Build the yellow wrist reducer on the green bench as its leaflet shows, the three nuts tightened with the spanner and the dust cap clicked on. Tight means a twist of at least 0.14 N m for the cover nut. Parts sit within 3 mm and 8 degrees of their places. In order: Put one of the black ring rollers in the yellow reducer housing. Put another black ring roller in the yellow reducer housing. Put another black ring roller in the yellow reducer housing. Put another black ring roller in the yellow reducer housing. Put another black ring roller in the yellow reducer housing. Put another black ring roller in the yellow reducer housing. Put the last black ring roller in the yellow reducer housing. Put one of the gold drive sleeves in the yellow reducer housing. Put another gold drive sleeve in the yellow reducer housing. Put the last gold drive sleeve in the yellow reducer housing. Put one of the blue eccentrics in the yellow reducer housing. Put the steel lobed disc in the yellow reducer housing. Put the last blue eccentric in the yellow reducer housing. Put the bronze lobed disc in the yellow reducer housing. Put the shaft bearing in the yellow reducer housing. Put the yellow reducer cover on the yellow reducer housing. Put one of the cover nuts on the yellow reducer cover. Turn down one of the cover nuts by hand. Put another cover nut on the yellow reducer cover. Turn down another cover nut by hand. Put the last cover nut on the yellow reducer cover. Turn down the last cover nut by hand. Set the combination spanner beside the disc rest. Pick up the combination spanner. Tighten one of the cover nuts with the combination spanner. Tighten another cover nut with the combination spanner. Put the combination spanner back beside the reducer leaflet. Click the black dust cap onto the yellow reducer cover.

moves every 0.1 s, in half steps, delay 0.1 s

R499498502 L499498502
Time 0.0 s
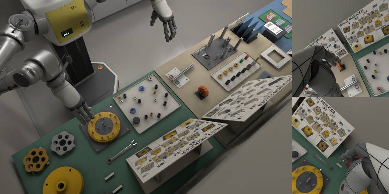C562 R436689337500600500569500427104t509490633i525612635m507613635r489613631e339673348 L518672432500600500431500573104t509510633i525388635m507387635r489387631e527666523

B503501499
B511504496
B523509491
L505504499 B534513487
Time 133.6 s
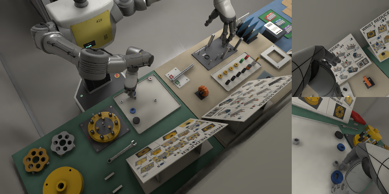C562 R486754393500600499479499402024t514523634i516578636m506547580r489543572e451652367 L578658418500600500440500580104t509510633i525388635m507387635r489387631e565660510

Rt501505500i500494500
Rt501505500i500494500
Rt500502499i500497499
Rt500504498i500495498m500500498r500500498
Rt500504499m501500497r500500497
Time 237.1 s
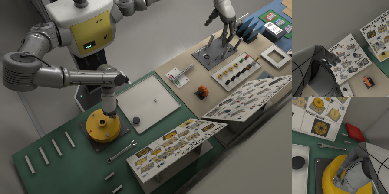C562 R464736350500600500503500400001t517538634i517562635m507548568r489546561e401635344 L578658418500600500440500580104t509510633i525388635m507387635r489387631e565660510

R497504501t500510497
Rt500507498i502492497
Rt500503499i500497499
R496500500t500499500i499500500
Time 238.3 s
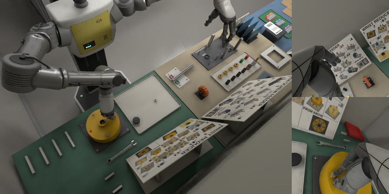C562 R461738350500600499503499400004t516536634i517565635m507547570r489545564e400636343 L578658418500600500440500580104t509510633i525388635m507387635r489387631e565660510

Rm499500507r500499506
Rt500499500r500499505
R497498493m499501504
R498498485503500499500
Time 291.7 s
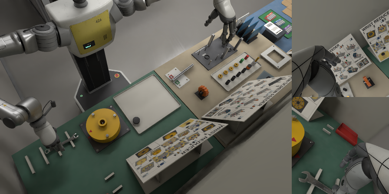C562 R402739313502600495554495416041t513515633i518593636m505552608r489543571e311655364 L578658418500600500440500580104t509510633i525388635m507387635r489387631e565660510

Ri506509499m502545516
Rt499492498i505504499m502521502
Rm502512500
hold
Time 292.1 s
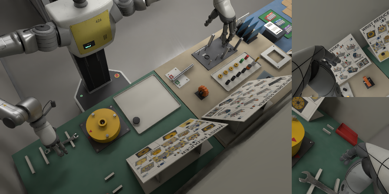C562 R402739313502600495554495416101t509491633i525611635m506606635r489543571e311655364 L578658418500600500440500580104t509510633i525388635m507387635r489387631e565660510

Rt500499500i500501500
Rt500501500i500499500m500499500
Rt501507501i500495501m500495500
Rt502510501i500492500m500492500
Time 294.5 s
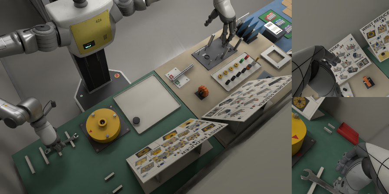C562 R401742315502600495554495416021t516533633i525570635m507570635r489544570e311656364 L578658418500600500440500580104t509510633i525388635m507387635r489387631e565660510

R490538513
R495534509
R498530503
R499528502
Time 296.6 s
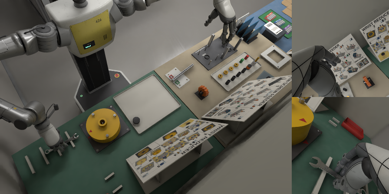C562 R400754316504600496555494417013t516536635i525565636m507565635r489544572e314657361 L578658418500600500440500580104t509510633i525388635m507387635r489387631e565660510

Rt500500499i500499500m500497500
Rt501507497i499496498m500497498r500500499
Rt502515495i499493497m499495497r500500497
Rt502520494i499491497m499493496
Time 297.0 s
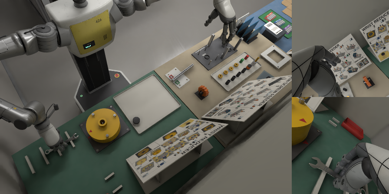C562 R400754316504600496555494417011t516536634i526563636m507562636r489544572e314657361 L578658418500600500440500580104t509510633i525388635m507387635r489387631e565660510

Rt502518494r500500497
Rt502517495r500500497
R499496502t501517494r500500497
R499484502t501517494r500500497
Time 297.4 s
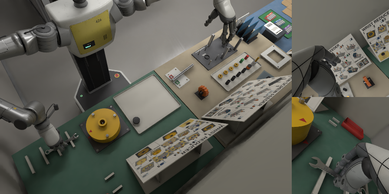C562 R400754316504600496555494417009t516538634i526562636m506563635r489544566e314657361 L578658418500600500440500580104t509510633i525388635m507387635r489387631e565660510

R499470502t501517494r500501497
R499456502t501517494r500501497
R498446503t501517494i498491496r500501497
R502424504t501517494r500501497
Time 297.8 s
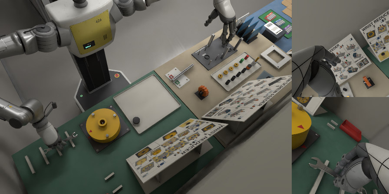C562 R400747316503600495555494416009t516538634i526563636m506563635r489545563e312657363 L578658418500600500440500580104t509510633i525388635m507387635r489387631e565660510

R509410508499498502500t501517494
R534424525498488503500t501517494r500501499
R559452545497480505500t501517494r500501499
R578478557494476506500t501517494
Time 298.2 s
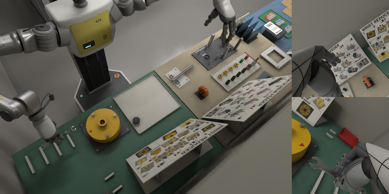C562 R404732320502600494559494420009t516538634i526562635m506563635r489546561e308656368 L578658418500600500440500580104t509510633i525388635m507387635r489387631e565660510

R582494557493474508500t501517494e559476445
R568506550496476507500t501517494e566474449
R549516539497482505500t501517494e556482457
R528528524t501517494
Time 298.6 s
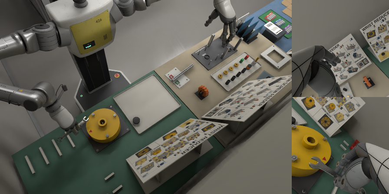C562 R419732330498600491572495431009t516538634i526562635m506563635r489546560e319651358 L578658418500600500440500580104t509510633i525388635m507387635r489387631e565660510

R510532511t501517494
R502522504t501517494
Rt501517494
Rt501517494
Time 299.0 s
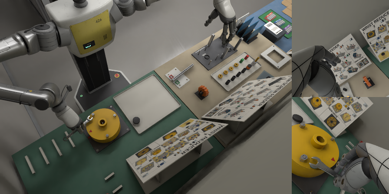C562 R422737332498600490574495433009t516538634i526562635m506563635r489546560e325651353 L578658418500600500440500580104t509510633i525388635m507387635r489387631e565660510

Rt501517494
Rt501517494
Rt501517494
R500500504t501517494
R503500507498498499500t501517494
R505500510t501517494
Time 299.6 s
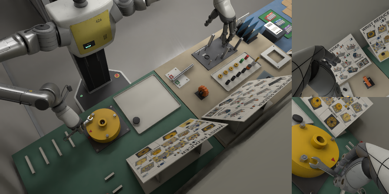C562 R422737332498600490574495433009t516538634i526562635m506563635r489546560e325651353 L578658418500600500440500580104t509510633i525388635m507387635r489387631e565660510

R505500510t501517494
R504500509t501517494
R502498508t501517494
R500498507t501517494
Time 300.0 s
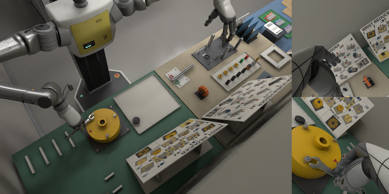C562 R423738334499599489574494433009t516538634i526562635m506563635r489546560e326651352 L578658418500600500440500580104t509510633i525388635m507387635r489387631e565660510

R500498507t501517494
R500500507t501517494
Rt501517494
R499498502t501517494
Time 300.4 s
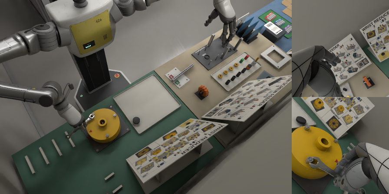C562 R424738335499599489574494433009t516538634i526562635m506563635r489546560e327651352 L578658418500600500440500580104t509510633i525388635m507387635r489387631e565660510

Rt501517494
Rt501517494
Rt501517494
Rt501517494
R501498503t501517494m500492496
Rt501517494
Rt501517494
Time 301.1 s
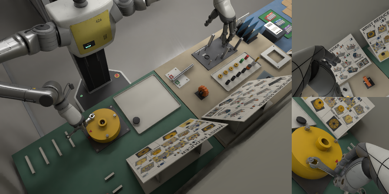C562 R424738335499599490574494433008t516538634i526562635m507562635r489546560e327651352 L578658418500600500440500580104t509510633i525388635m507387635r489387631e565660510

Rt501517494
Rt501517494m499493497
Rt501517494
R500498504t501517494
R500498507t501517494
R502498508t501517494
R502498508t501517494
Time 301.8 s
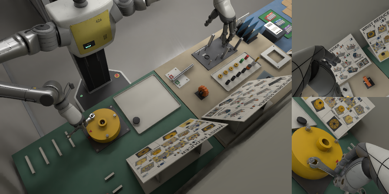C562 R424738336499599490574494433009t516538634i526562635m507563635r489546560e327651352 L578658418500600500440500580104t509510633i525388635m507387635r489387631e565660510

R502498508500502500500t501517494i497491497m500492496
R502498508t501517494
Rt501517494i498491497
Rt501517494m499493497
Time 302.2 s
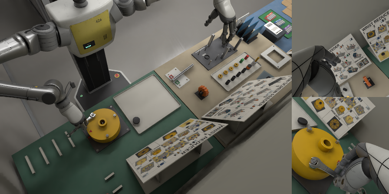C562 R425738337499599490574494433009t516538634i525562635m507562635r489546560e328651351 L578658418500600500440500580104t509510633i525388635m507387635r489387631e565660510

Rt501517494
Rt501517494
R498498503t500517494
R494498506500508500500t500517494
R491498506500516500500t500517494
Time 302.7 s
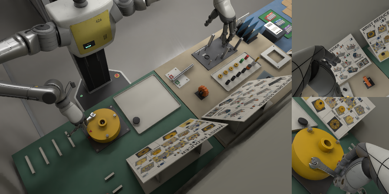C562 R425738337499599490574494433009t516538634i525562635m507563635r489546560e328651351 L578658418500600500440500580104t509510633i525388635m507387635r489387631e565660510

R492498509500520500500t500517494
R491498511499520502500t500517494m500492496
R491498511499518502500t500517494
R491498511500518500500t500517494
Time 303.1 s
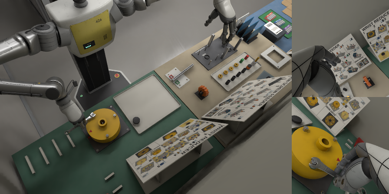C562 R423738339497599490565494424009t516538634i525562635m507563635r489546560e330650350 L578658418500600500440500580104t509510633i525388635m507387635r489387631e565660510

R490498513500520500500t500517494
R491498511499520502500t500517494e529490487
R493498512499520502500t500517494
R493498512500520500500t500517494
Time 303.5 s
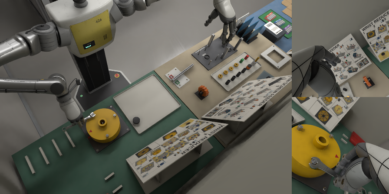C562 R422738341496599490553494416009t516538634i525562635m507563635r489546560e334650348 L578658418500600500440500580104t509510633i525388635m507387635r489387631e565660510

R493498512500520500500t500517494
R492500514500518500500t500517494
R493500515499518502500t500516494
R494498513499520502500t500516494
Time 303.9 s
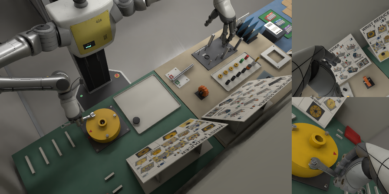C562 R420738343495599491539494408009t516538634i525563635m507563635r489546560e341649345 L578658418500600500440500580104t509510633i525388635m507387635r489387631e565660510

R494498513500520500500t500516495
R494498513500520500500t500516495
R495498516502520501500t500516495
R495498516502518501500t500516494
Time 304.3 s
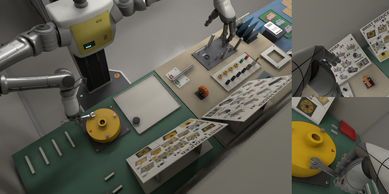C562 R419738345493599491525493404009t517538634i525563635m507563635r489546560e347648342 L578658418500600500440500580104t509510633i525388635m507387635r489387631e565660510

R496498511500514500500t500516494
Rt500516495
Rt500516495
Rt500516495
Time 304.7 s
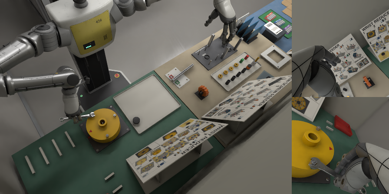C562 R419738347493599492517494402009t517538634i525563635m507563635r489546560e350648341 L578658418500600500440500580104t509510633i525388635m507387635r489387631e565660510

Rt500516494
Rt500516494
Rt500516494
Rt500515495
Rt500515495
R500500500500494500500t500515495
R501500494500484500500t500516495
R501498494500482500500t500516494
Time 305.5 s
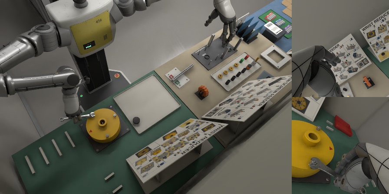C562 R419738346493599492520494402009t516538634i525563635m507563635r489546560e348649341 L578658418500600500440500580104t509510633i525388635m507387635r489387631e565660510

Rt500516494
Rt500517494
Rt500517494
Rt500517494
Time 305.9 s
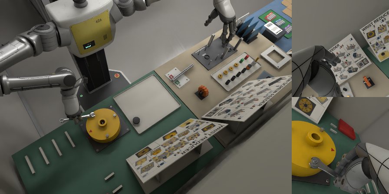C562 R419738346493599492527494404009t516538634i525563635m507563635r489546560e346649342 L578658418500600500440500580104t509510633i525388635m507387635r489387631e565660510

R498498499t500517494
R498498499500498500500t500517494
R493498496500496500500t500517494
R484496492t500517494
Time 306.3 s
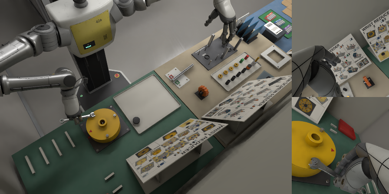C562 R419738345493599492528494404009t516538634i525562635m507563635r489546560e345649343 L578658418500600500440500580104t509510633i525388635m507387635r489387631e565660510

R478494489t500517494
R477492488t500517494
R491478480500502500500t500517494m499493497
R512458468501504498500t500517494e493482512
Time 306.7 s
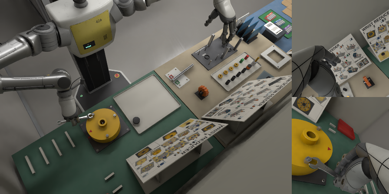C562 R416737343493599491528494404009t516538634i525562635m507563635r489546560e339649345 L578658418500600500440500580104t509510633i525388635m507387635r489387631e565660510

R537460447501508498500t499517494
R551478431503510499500t499517494
R558496423504510498500t499517494
R558500423502510497500t499517494
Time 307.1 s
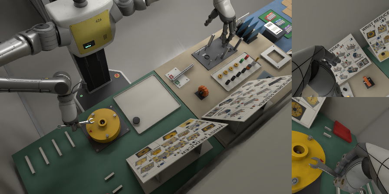C562 R422731333493600493523495403009t516538634i525562635m507563635r489546560e341647345 L578658418500600500440500580104t509510633i525388635m507387635r489387631e565660510

R549504434500510496500t499517494e553502478
R534514451499508497500t499517494
R520524470t499517494
R510532487t499517494
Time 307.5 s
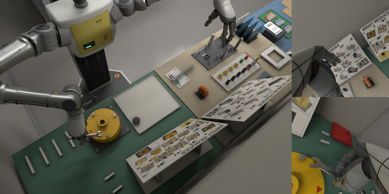C562 R433733318494600496516497401009t516538634i525562635m507563635r489546560e353648340 L578658418500600500440500580104t509510633i525388635m507387635r489387631e565660510

R502526497t499517494
Rt499517494
R499502502t499517494
Rt499517494
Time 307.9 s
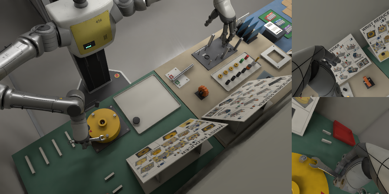C562 R434738317495600495516496401009t516538634i525562635m507563635r489546560e354650339 L578658418500600500440500580104t509510633i525388635m507387635r489387631e565660510

Rt499517494
R501498503t499517494
R506496506499498497500t499517494
R509496508t499517494
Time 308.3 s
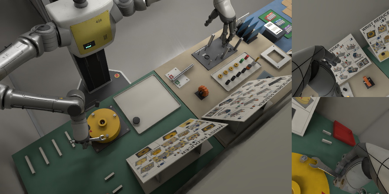C562 R435738317495600495516496401009t516538634i525562635m507563635r489546560e354650339 L578658418500600500440500580104t509510633i525388635m507387635r489387631e565660510

R508498507498498499500t499517494
R506498506t499517494
R506498506t499517494
R504498505t499517494
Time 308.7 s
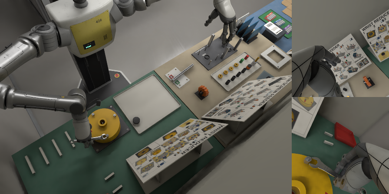C562 R437738318496600494518495402009t516538634i525562635m507563635r489546560e356650338 L578658418500600500440500580104t509510633i525388635m507387635r489387631e565660510

R504500505t499517494
Rt499517494
R503498502t499517494
Rt499517494
Rt499517494
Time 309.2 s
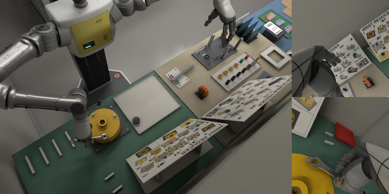C562 R437738318496600494517495402009t516538634i525562635m507563635r489546560e357650338 L578658418500600500440500580104t509510633i525388635m507387635r489387631e565660510

Rt498517494
Rt498517494
R504496500500496500500t498517494
R506496501t498517494
R507498504t498517494
R510498506t498517494
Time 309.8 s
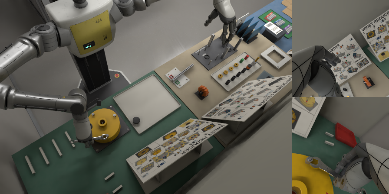C562 R437738318495600494519495402009t516538634i525562635m507563635r489546560e357650338 L578658418500600500440500580104t509510633i525388635m507387635r489387631e565660510

R510498506t498517494
R499498502t498517494
R497496501t498517494
Rt498517494
